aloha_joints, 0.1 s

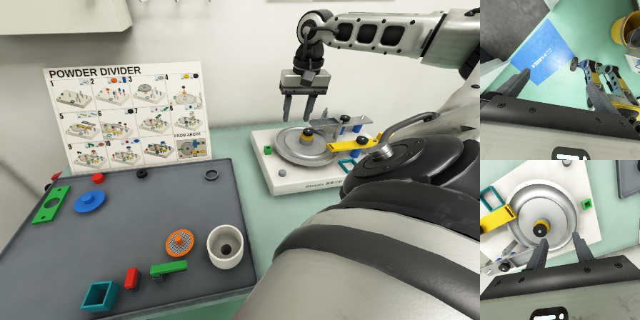R joints 36 107 -36 101 -77 89 49, 308 -523 154, 0 0 -100, 74 67 0, 47. L joints 73 117 -53 127 -71 102 -165, 215 440 197, 0 0 -100, 0 -100 0, 110. Torso joints 440. Base. Head -47 42. Camera 97 -61 420, 51 -55 -67, -73 -68 0
[1.267, 2.038, -0.928, 2.225, -1.234, 1.775, -2.876, 1.00, 0.625, 1.865, -0.622, 1.770, -1.335, 1.546, 0.857, 0.43, 0.440, 0.000, 0.000, 0.000, -0.823, 0.732]

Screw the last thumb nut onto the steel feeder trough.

[1.267, 2.038, -0.928, 2.225, -1.234, 1.775, -2.876, 1.00, 0.608, 1.809, -0.566, 1.802, -1.364, 1.584, 0.767, 0.43, 0.440, 0.000, 0.000, 0.000, -0.823, 0.732]
